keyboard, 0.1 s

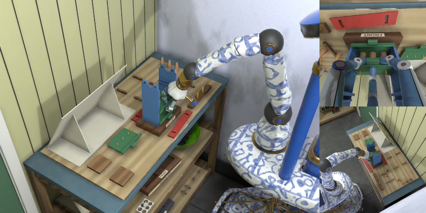R 42 1149 1312, -37 90 25, -85 -22 -47, 27, tips 0 -26 146, 23 13 147, -10 5 147. Base. Camera 1290, 0 67 75, 100 0 0

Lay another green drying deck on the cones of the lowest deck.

> z14 thumb 0 -7 0 index 5 3 0 middle -8 5 0
